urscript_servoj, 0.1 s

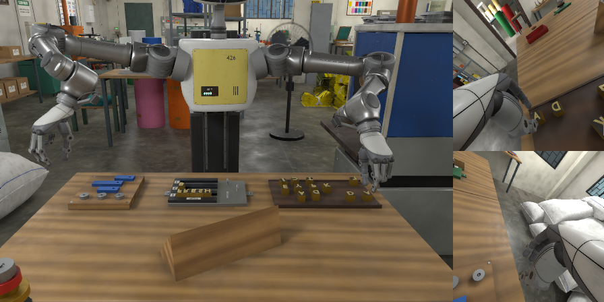R joints 57 99 -61 111 -118 75 -92, 525 -520 133, 0 0 -100, 61 -79 0, 29, tips 15 28 134, 25 73 135, 7 73 135, -11 44 72. L joints 57 76 -75 114 41 -52 72, 664 355 58, 2 0 -100, -100 -2 -2, 14, tips 15 -29 134, 17 -72 135, 7 -47 80, -11 -43 71. Torso joints 656. Base. Camera 1478 -184 478, -93 14 -34, 15 99 0
servoj([0.9910, 1.7228, -1.0723, 1.9328, -2.0616, 1.3076, -1.6116]) # right
rq_move(184) # right
set_thumb([0.015, 0.028, 0.134]) # right
set_index([0.025, 0.073, 0.135]) # right
set_middle([0.007, 0.073, 0.135]) # right
set_ring([-0.011, 0.044, 0.072]) # right
servoj([0.9959, 1.3311, -1.3080, 1.9831, 0.7214, -0.9000, 1.2516]) # left
rq_move(221) # left
set_thumb([0.015, -0.029, 0.134]) # left
set_index([0.017, -0.072, 0.135]) # left
set_middle([0.007, -0.047, 0.080]) # left
set_ring([-0.011, -0.043, 0.071]) # left
set_torso([0.656])
set_base([0.000, 0.000, 0.0000])

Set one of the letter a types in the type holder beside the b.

set_thumb([0.014, 0.028, 0.134]) # right
set_index([0.026, 0.073, 0.135]) # right
servoj([0.9729, 1.3117, -1.3091, 1.9653, 0.6904, -0.8958, 1.2693]) # left
set_index([0.017, -0.071, 0.135]) # left
